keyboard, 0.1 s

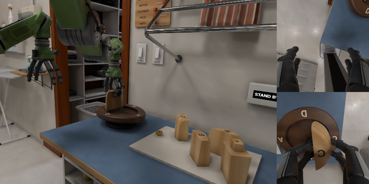R -128 247 1067, 0 100 0, -76 0 65, 34, tips 18 -26 146, 18 24 146, -18 26 146, -18 -26 146. L -418 153 881, 0 100 0, 92 0 -39, 126, tips 18 74 147, 18 -74 147, -18 -74 147, -18 74 147. Base. Camera 403, 1 21 98, 100 -4 0

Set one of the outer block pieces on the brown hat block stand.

R> d1 f4 x15
